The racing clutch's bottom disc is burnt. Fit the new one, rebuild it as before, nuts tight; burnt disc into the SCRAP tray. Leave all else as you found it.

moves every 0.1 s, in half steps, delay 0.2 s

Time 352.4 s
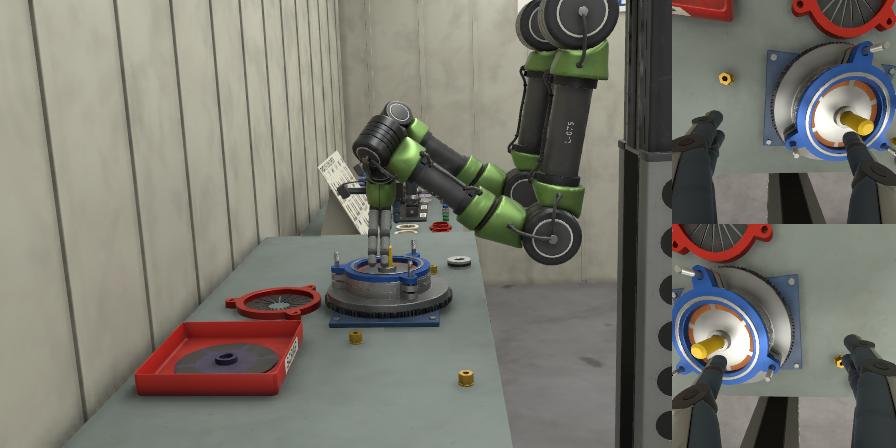C512 R525589686493599491513510599126t500426646i512574647m488573647e605578699 L516589624496599511514490598126t500575645i512426647m488426647e590579589

R458498499t500512500i500488500m500489500 L461500511t500488500i500512499m500512499
R438498499502500500500t500511499i500490499m500490499 L441500517t500488500m500510499
R430500498502500498500t500510499i500491499m500491499 L433500519498500498500t500489500i500511500m500511500
R428500498t500511499i500490499m500490499 L431498521t500489500i500512500m500512500
R428500498t500512500i500489500m500489500 L431498521t500489500i500512500m500512500
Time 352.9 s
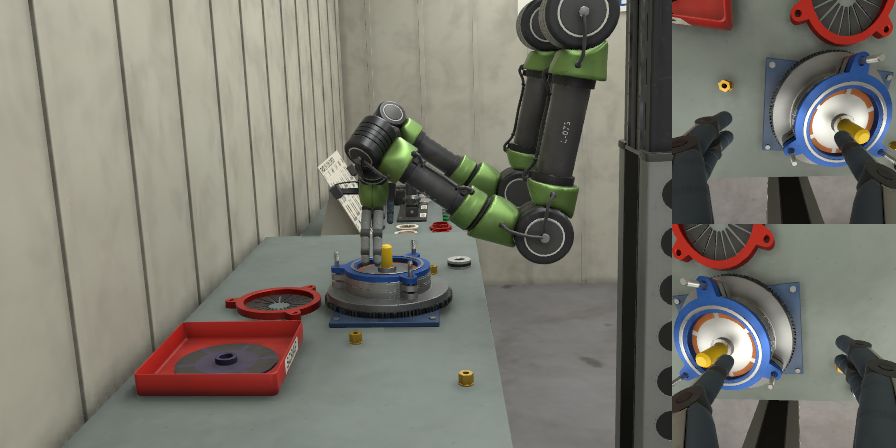C512 R520589686494599491513510599109t500436646i512563647m488563647e600578699 L511589626496599511514490598110t500564646i512437647m488437647e585578590

R430498498t500513500i500489500m500488500 L433498521t500489500i500512500m500511500
R430498500502500500500t500513495i500488497m500488497 L431498521498500500500t500489496i500512495m500512495
R430498500t500513490i500488493m500488492 L431498521t500489493i500512491m500512492
R428498498t500513485i500487487m500487486 L429498522t500487486i500514485m500513485
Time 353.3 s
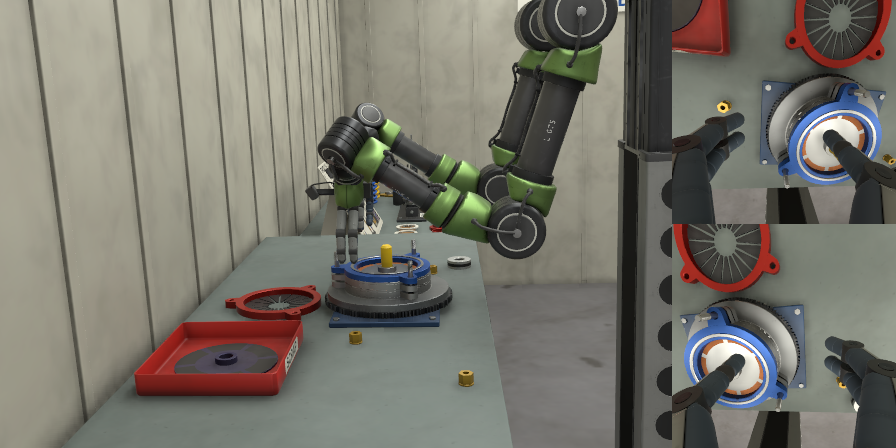C512 R507589686495600492513509599084t500450645i512551647m488551647e589575700 L500589629497599510514491599083t500551646i512451647m488450647e574575593

R428498498t500512489i500488487m500488487 L431498519t500488487i500511488m500512488
R428498498502500500500t500510494i500489491m500489492 L431498519498500500500t500489491i500510493m500510492
R430498498t500502499i500499500m500499500 L431498519t500498499i500500499m500501499
R430498498502500498500t500511494i500492496m500491496 L431498521t500490494i500507497m500507497
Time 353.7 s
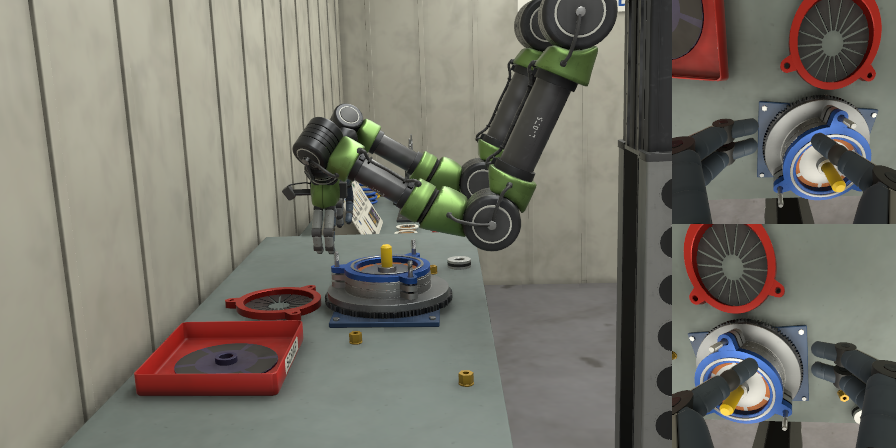C512 R496589685496600492513508599050t500467632i512534635m488533634e579571700 L488589632498600509514491599050t500535634i512468633m488468633e564571595

R430498498t500504498i500496498m500497498 L431498521498500500500t500495498i500504499m500504499
R428500500t500511495i500490495m500491496 L431498521t500488494i500509497m500509497
R428502500t500497502i500500501m500501501 L431502521t500502502i500499501m500499501
R430508500i500502501 L433508519500500500500m500498501
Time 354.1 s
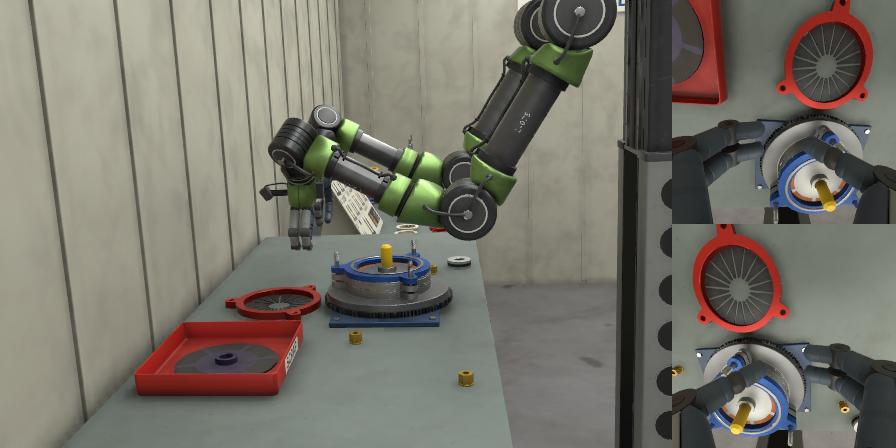C512 R484589685497600493513507599032t500476627i512526630m488525630e569566701 L477589636498600508514492599034t500525628i512475630m488475630e555566597

R434518499502500500500t500494503 L437518519500500500500
R440530499 L441528517498500498500
R450542498 L451542514
R462554499502502500500 L461554511
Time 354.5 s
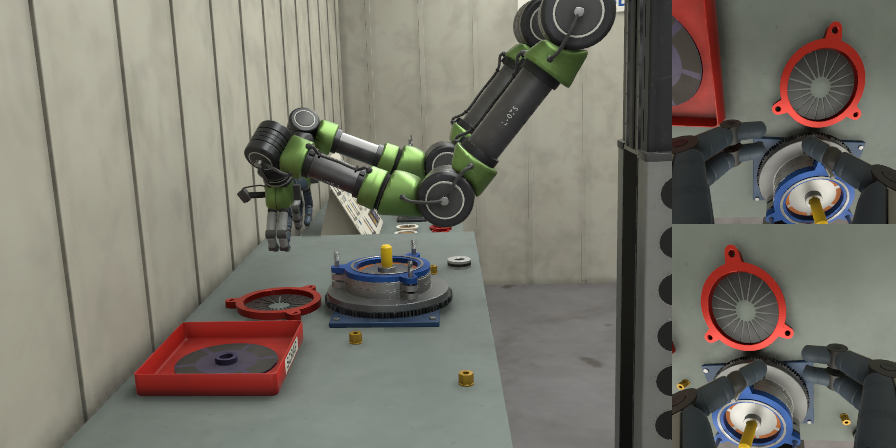C512 R472591685498600493513507599034t500474629i512525630m488526630e559560701 L466591639499600507514493599035t500527629i512474630m488475630e545560600

R474562500 L477562508
R484566499 L486566505498500500500
R494570498500500500500 L494570502
R500572498 L498572500
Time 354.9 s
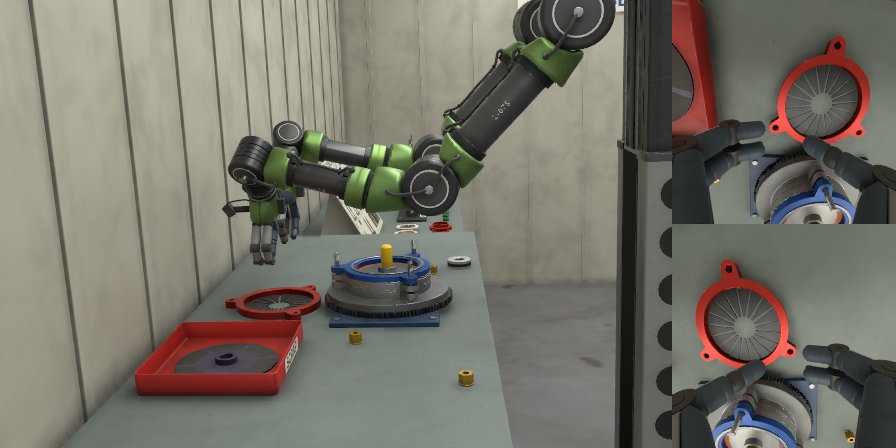C512 R465599685498600494514506599036t500473630i512526630m488526631e554555701 L458599641500600506514494599036t500527630i512474631m488474630e540555601

R502572500500500498500 L502572500
R502572500 L502572500
R502570500 L502570500
R502564500 L502566500
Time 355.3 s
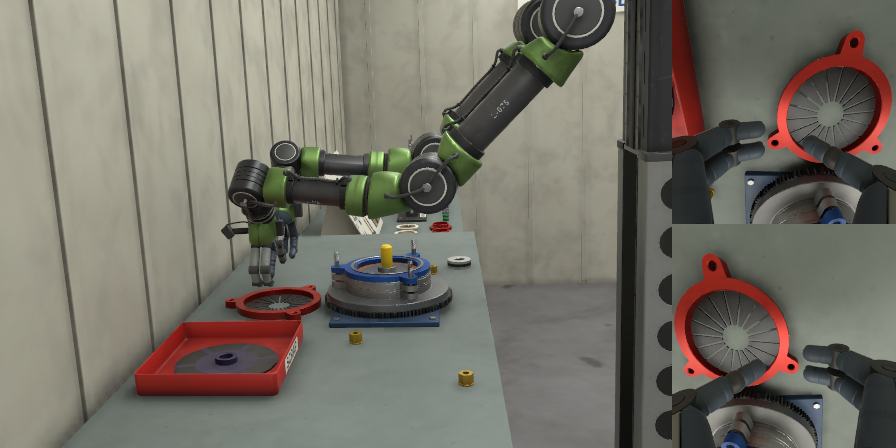C512 R464610685499600494514506599036t500473630i512526630m488526631e554555701 L457610641501600506514494599036t500527630i512474631m488474630e539555602

R504546500 L504546500
hold
L504508500
hold
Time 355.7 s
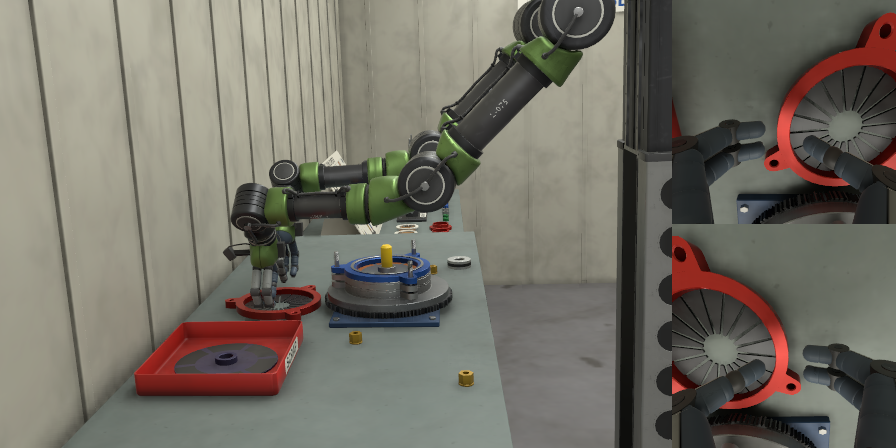C512 R463621685500600494514505599036t500473630i512526630m488526631e552554701 L457621641501600506514494599036t500527630i512474631m488474630e539554602

hold
hold
R500510500 L500508498
R500520498502502502500 L498518498498502500500
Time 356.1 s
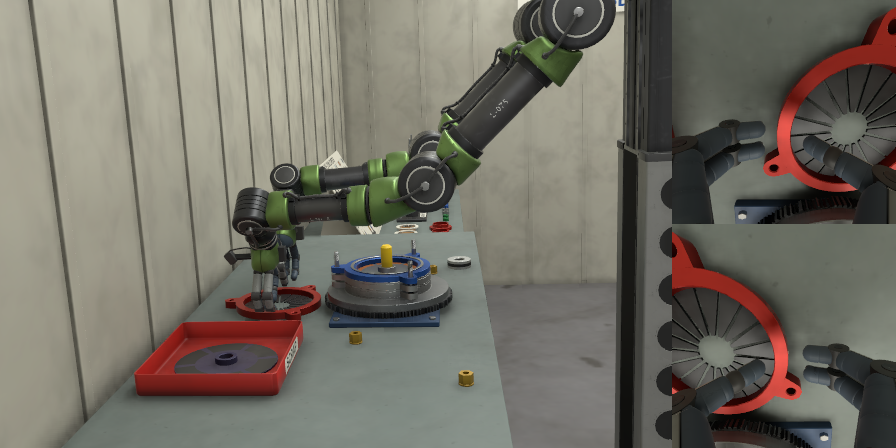C512 R464622685499600495514506599036t500473630i512526630m488526631e552554701 L457622641500600506514494599036t500527630i512474631m488474630e539554602

R500526498 L498526498
R502526498 L500526498
R502524500500500500500 L502524500
R504520500 L502520500500500500500
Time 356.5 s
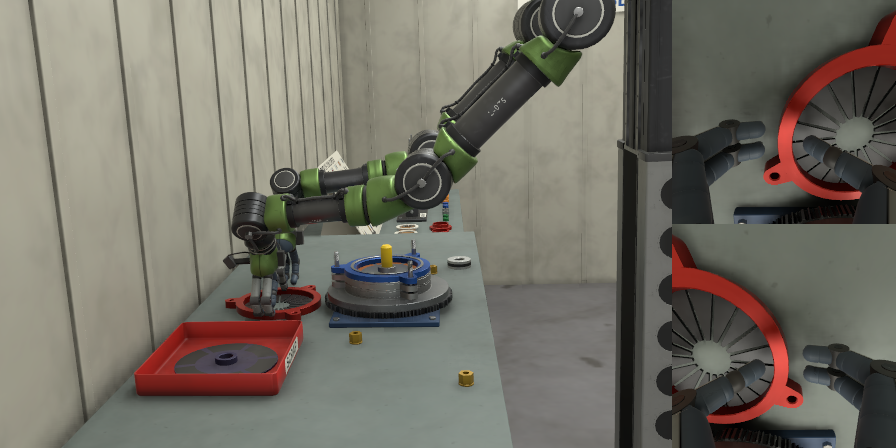C512 R463625685499600495515505599036t500473630i512526630m488526631e552553700 L457626641501600505515495599036t500527630i512474631m488474630e537553602

R502514500 L504514500
hold
hold
hold
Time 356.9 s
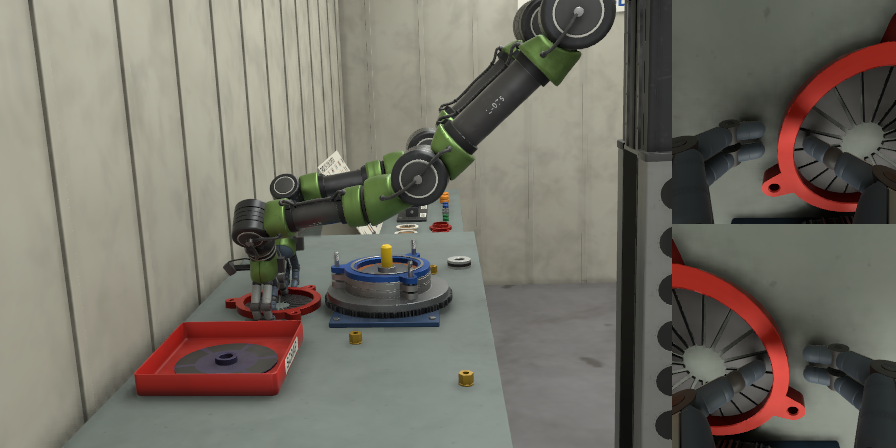C512 R463628685499600495515505599035t500474629i512526630m488526631e551552700 L457628641500600505515495599036t500527629i512474631m488474630e536551602

Rt500499501
R504504502t500498501
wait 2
Rt500503501i500496500m500496500 Lt500497501i500504500m500504500
Rt500504501i500495500m500495500 Lt500496501i500505500m500505500
Ri500495500m500495500 L504504498i500505500m500505500
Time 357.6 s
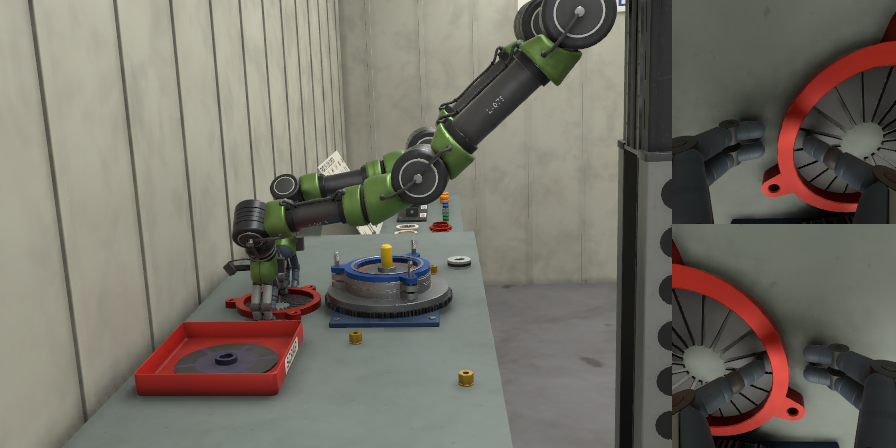C512 R463628685499600495514506599036t500473629i512526630m488526631e550552701 L457628641501600505515495599036t500527629i512474631m488474630e535551602

Rt500504500i500495500m500495500 Lt500495500i500505500m500505500
Rt500504500i500495500m500495500 Lt500495500i500505500m500505500
R504504502t500504500i500495500m500495500 Li500505500m500505500
Rt500504501i500495500m500495500 Lt500496500i500505500m500505500
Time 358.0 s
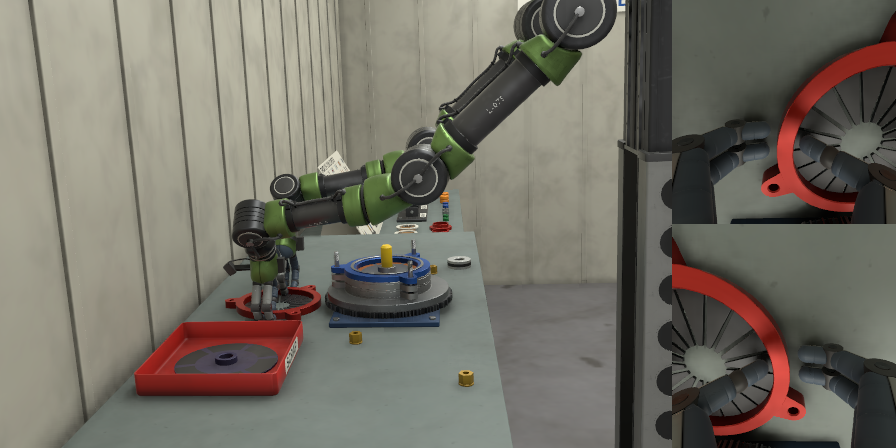C512 R463628684499600495515506599027t500477629i512521630m488521631e550552701 L457628641501600505515495599027t500523629i512479631m488480630e535551603

Rt500504501i500495500m500495500 Lt500496501i500505500m500505500
Rt500504501i500495500m500495500 Lt500496501i500505500m500505500
Rt500504501i500495500m500495500 Lt500496501i500505500m500505500
Rt500504501i500495500m500495500 Lt500498501i500505500m500505500
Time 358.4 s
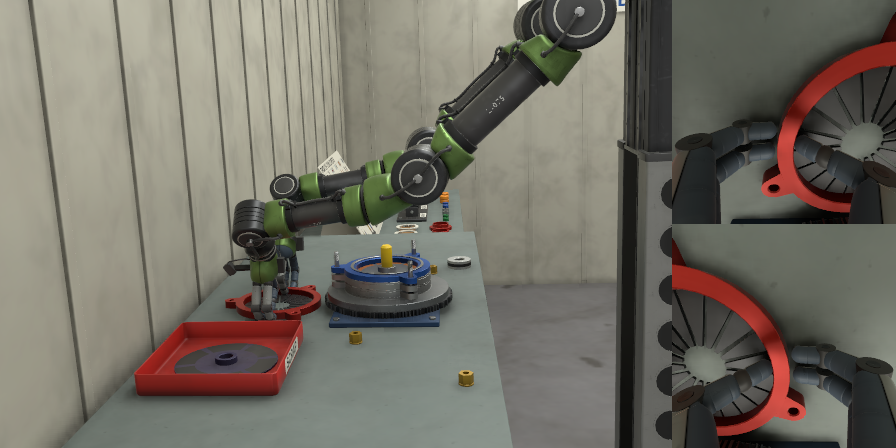C512 R463628684499600495515506599017t500481629i512515630m488515631e550552701 L457628641501600505515495599016t500518629i512485631m488485630e535551603

Rt500499500i500495500m500495500 Lt500501501i500505500m500500499
Rt500501500i500499500m500499500 Lt500496498i500503498m500503498
Rt500509495i500494496m500494496 Lt500487492i500508494m500509494
Rt500517489i500489492m500488492 Lt500480486i500514490m500515491
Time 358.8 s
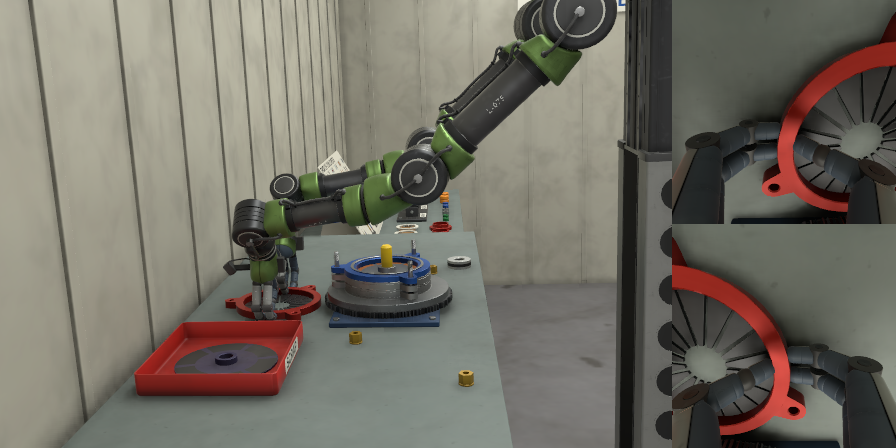C512 R463628685499600495515505599010t500483629i512510631m488510631e550552700 L457628641500600505515495599011t500517629i512490631m488488631e535551603

Rt500522484i500485490m500484489 Lt500479484i500516489m500517490
Lt500480486i500516490
hold
Rt500520486i500484490
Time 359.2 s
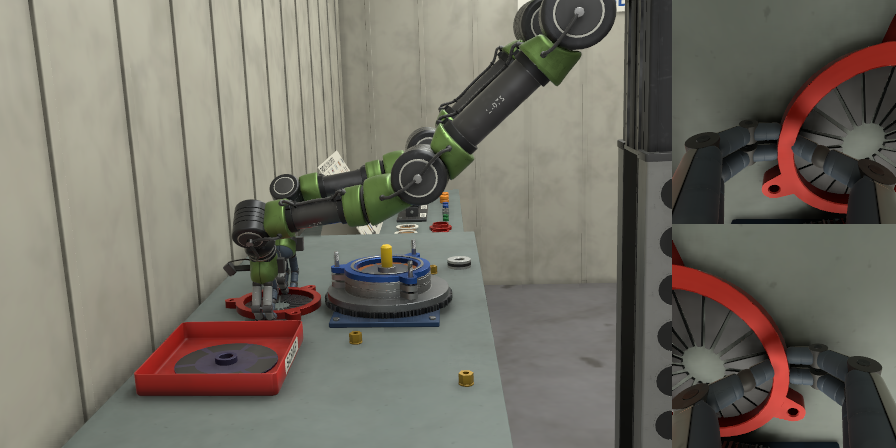C512 R463628685499600495515505599008t500485628i512510630m488510630e550552700 L457629641500600505515495599008t500514627i512490630m488489630e535551603

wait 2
R504494500 L504494500
R504482500 L504482500
R504466500 L504466500
R504448500 L504448500
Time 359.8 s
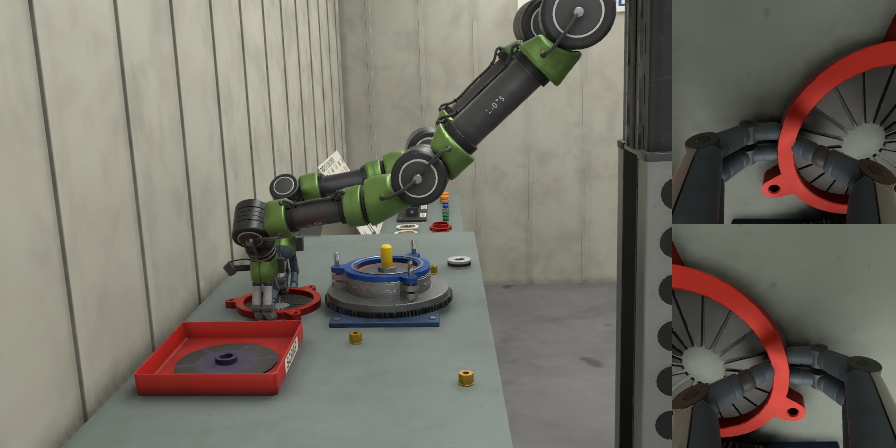C512 R463628685499600496515504599008t500485628i512510630m488510630e550552700 L457629641501600504515496599008t500514628i512490630m488489630e536551603

R504434500 L504434500
R506422498 L506422500
R504404498 L504404500
R504388498 L502386500
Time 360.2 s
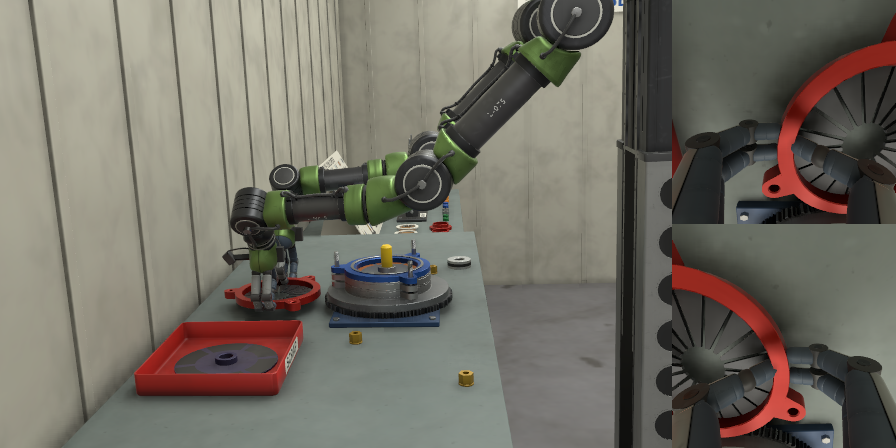C512 R463621685499600496515504599008t500485628i512510630m488510630e552554700 L457621641500600504515496599008t500514628i512490630m488489630e538553602

R506372500 L504370502
R516368497 L516366499
R548384492 L548384494
R583412487 L585412489i500517489
